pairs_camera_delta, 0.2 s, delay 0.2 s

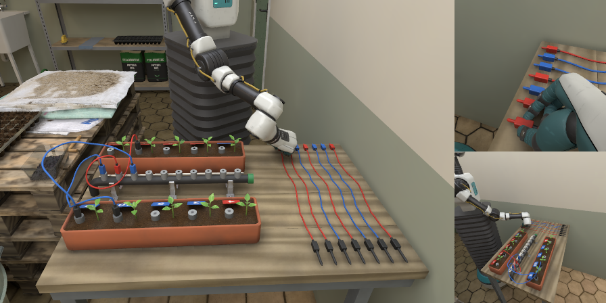R 192 -16 1101, -5 39 92, 100 -2 6, 0, tips 16 36 124, 16 57 125, 6 43 69, -10 40 62, -21 40 55. Base. Camera 586, 1 -85 -53

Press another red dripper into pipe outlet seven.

position x=+0 y=-9 z=-7 rotation rx=+0.0 ry=+0.2 rz=+0.1 thumb thumb_x=+2 thumb_y=+25 thumb_z=-11 index index_x=+5 index_y=-25 index_z=-11 middle middle_x=+0 middle_y=+0 middle_z=-4 ring ring_x=+0 ring_y=+0 ring_z=-4 little little_x=+0 little_y=+0 little_z=-3 | base forward=+0 left=+0 turn_left=+0.0
